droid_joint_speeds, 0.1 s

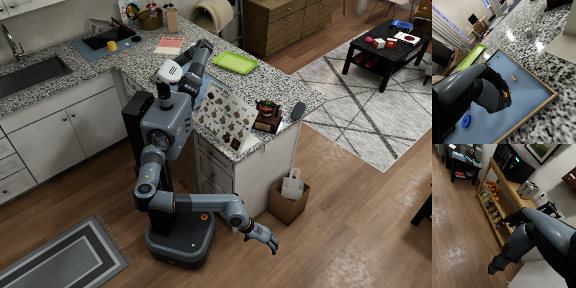R joints 52 93 -52 98 86 -51 20, 627 -446 229, 0 0 -100, 100 7 0, 96, tips 16 -13 122, 29 106 123, 6 107 124, -18 107 121. L joints 145 101 78 97 -78 -71 -133, -87 595 78, 0 0 -100, -63 -78 0, 11, tips 17 -32 123, 25 -61 124, 6 -58 124, -13 -42 56. Torso joints 756. Base. Camera 686 -1133 1494, -23 66 -71, 95 30 -2

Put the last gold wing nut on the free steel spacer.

[-0.01, 0.02, 0.00, 0.02, 0.00, 0.01, 0.01, 0.00, 0.000, 0.000, 0.000, 0.000, 0.000, 0.000, 0.000, 0.000, 0.000, 0.000, 0.000, 0.000, -0.03, -0.65, 0.14, 0.17, -0.25, 0.21, 0.56, 1.00, 0.000, 0.000, 0.000, 0.000, 0.000, 0.000, 0.000, 0.000, 0.000, 0.000, 0.000, 0.000, 0.000, 0.000, 0.000, 0.00]
